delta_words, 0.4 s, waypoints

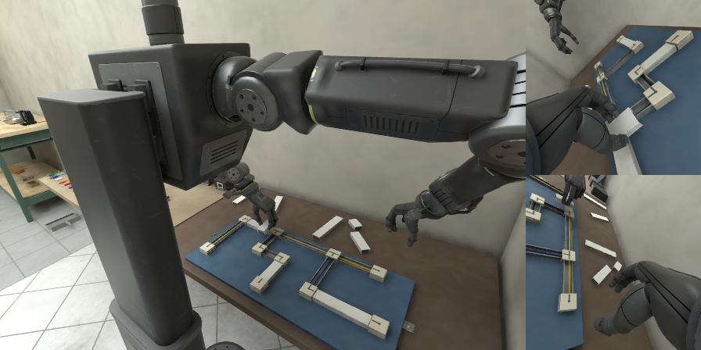R 327 440 555, 0 100 0, -23 0 97, 50, tips 13 8 104, 20 71 105, 5 71 106, -8 34 56, -18 33 50. L -18 533 758, 7 100 -5, -83 9 55, 24, tips 13 -20 104, 20 -57 105, 6 -57 105, -8 -35 47, -18 -35 43. Base. Camera 580, -2 42 91, 100 5 0

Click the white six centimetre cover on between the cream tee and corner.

R right 0 close 1t500500500i500500500m500501500r500500500l500500500 L right 5 down 6 near 41 tipnear 2 cw 3 tipright 2 close 15t501478493i499510497m499513495r500501500l500500500 B500500500
